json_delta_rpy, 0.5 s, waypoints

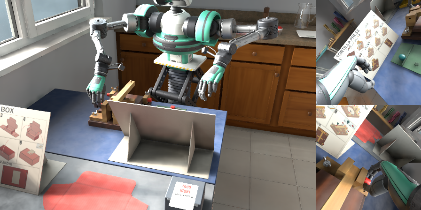R 636 -98 869, 0 -1 -100, 97 26 0, 14, tips 14 32 124, 23 62 125, 6 61 125, -10 43 56, -22 42 51. L 470 380 966, 1 0 -100, -98 21 0, 30, tips 15 -24 124, 24 -69 125, 6 -69 126, -10 -40 66, -22 -39 59. Base. Camera 1608 800 1542, -76 -45 -46, -51 86 0

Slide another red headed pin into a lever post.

{"right": {"position": {"x": -0.4, "y": 0.9, "z": 0.1}, "rotation": {"roll": 0.0, "pitch": 0.0, "yaw": 0.2}, "grip": 0.19, "thumb": {"thumb_x": -0.2, "thumb_y": -2.3, "thumb_z": 0.2}, "index": {"index_x": 0.1, "index_y": 2.2, "index_z": -0.1}, "middle": {"middle_x": 0.1, "middle_y": 2.3, "middle_z": 0.2}, "ring": {"ring_x": -0.1, "ring_y": 0.3, "ring_z": -0.2}, "little": {"little_x": 0.7, "little_y": -0.9, "little_z": 0.8}}, "left": {"position": {"x": -0.3, "y": 0.0, "z": 0.2}, "thumb": {"thumb_x": 0.2, "thumb_y": 0.0, "thumb_z": 0.0}, "ring": {"ring_x": 0.0, "ring_y": 0.3, "ring_z": -0.6}, "little": {"little_x": 0.2, "little_y": 0.0, "little_z": 0.1}}, "base": {"forward": 0.0, "left": 0.1, "turn_left": 0.0}}
